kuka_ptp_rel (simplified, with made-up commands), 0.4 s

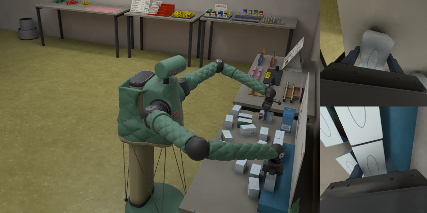R joints 106 45 -115 96 -80 75 -43, 832 -268 91, 0 1 -100, 100 0 0, 54. L joints 109 77 -121 97 -88 76 14, 702 643 34, 0 0 -100, -8 -100 0, 76. Torso joints 601. Base. Camera 826 -1901 1334, -35 82 -46, 92 39 1

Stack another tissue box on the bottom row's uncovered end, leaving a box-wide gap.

R: PTP_REL {A1 -0.01, A2 0.00, A3 0.01, A4 -0.06, A5 -0.01, A6 0.01, A7 -0.05}
R: GRIP(79.2)
L: GRIP(52.5)
